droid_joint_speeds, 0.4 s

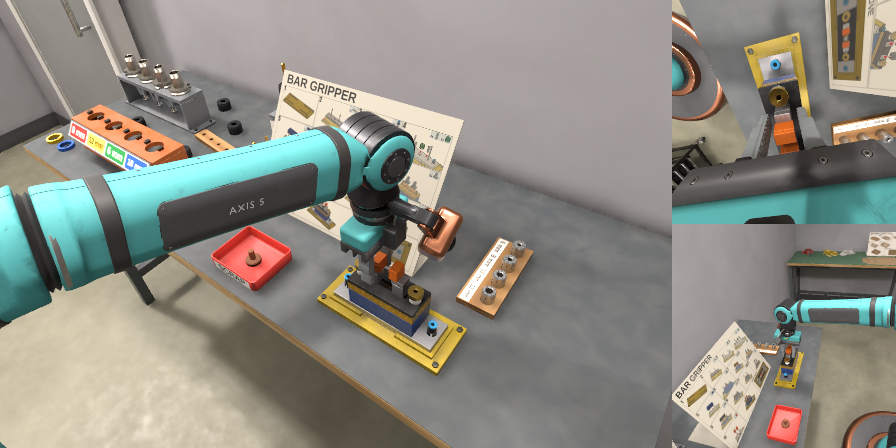R joints 32 -3 105 0 78 75, 543 -299 119, 0 0 -100, 95 -30 0, 37. Camera 90 -457 666, 66 32 -68, 37 -93 -9

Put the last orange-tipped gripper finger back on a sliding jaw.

[0.00, -0.02, -0.13, 0.00, 0.14, 0.00, 0.67]
